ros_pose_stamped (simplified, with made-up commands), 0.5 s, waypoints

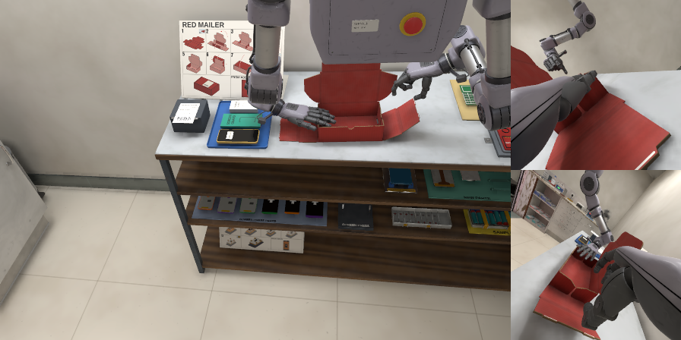R 314 -168 142, 3 32 -95, 5 95 32, 39, tips 15 11 116, 24 86 120, 5 45 89, -11 40 66, -27 37 60. L 288 147 -8, -14 -47 -87, 20 85 -49, 29, tips 56 -104 74, 30 -143 97, 5 -153 102, -20 -144 98, -44 -123 84. Base. Camera -861 133 987, 69 14 -71, 10 -99 -9
right_pose: {position: {x: 0.3142, y: -0.1678, z: 0.1416}, orientation: {x: 0.029, y: 0.986, z: 0.161, w: 0.008}}
right_gripper: {position: 0.0395}
right_thumb: {thumb_x: 0.0151, thumb_y: 0.0111, thumb_z: 0.1164}
right_index: {index_x: 0.0242, index_y: 0.0862, index_z: 0.1202}
right_middle: {middle_x: 0.0050, middle_y: 0.0451, middle_z: 0.0895}
right_ring: {ring_x: -0.0113, ring_y: 0.0403, ring_z: 0.0659}
right_little: {little_x: -0.0270, little_y: 0.0374, little_z: 0.0597}
left_pose: {position: {x: 0.2880, y: 0.1466, z: -0.0083}, orientation: {x: -0.117, y: -0.961, z: 0.248, w: 0.043}}
left_gripper: {position: 0.0293}
left_thumb: {thumb_x: 0.0558, thumb_y: -0.1040, thumb_z: 0.0741}
left_index: {index_x: 0.0303, index_y: -0.1431, index_z: 0.0971}
left_middle: {middle_x: 0.0050, middle_y: -0.1534, middle_z: 0.1021}
left_ring: {ring_x: -0.0201, ring_y: -0.1444, ring_z: 0.0975}
left_little: {little_x: -0.0445, little_y: -0.1228, little_z: 0.0845}
base: {forward: 0.0000, left: 0.0000, turn_left: 0.000}

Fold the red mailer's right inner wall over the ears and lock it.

right_pose: {position: {x: 0.3134, y: -0.1673, z: 0.1420}, orientation: {x: 0.029, y: 0.986, z: 0.167, w: 0.006}}
right_gripper: {position: 0.0960}
right_thumb: {thumb_x: 0.0150, thumb_y: -0.0119, thumb_z: 0.1229}
right_index: {index_x: 0.0256, index_y: 0.1059, index_z: 0.1249}
right_middle: {middle_x: 0.0050, middle_y: 0.1057, middle_z: 0.1251}
right_ring: {ring_x: -0.0115, ring_y: 0.0404, ring_z: 0.0658}
right_little: {little_x: -0.0271, little_y: 0.0373, little_z: 0.0593}
left_pose: {position: {x: 0.2832, y: 0.1489, z: -0.0173}, orientation: {x: -0.108, y: -0.964, z: 0.237, w: 0.061}}
left_gripper: {position: 0.0275}
left_thumb: {thumb_x: 0.0559, thumb_y: -0.1046, thumb_z: 0.0744}
left_index: {index_x: 0.0302, index_y: -0.1399, index_z: 0.1003}
left_middle: {middle_x: 0.0050, middle_y: -0.1538, middle_z: 0.1019}
left_ring: {ring_x: -0.0205, ring_y: -0.1444, ring_z: 0.0974}
left_little: {little_x: -0.0429, little_y: -0.1160, little_z: 0.0921}
base: {forward: 0.0000, left: 0.0002, turn_left: 0.000}
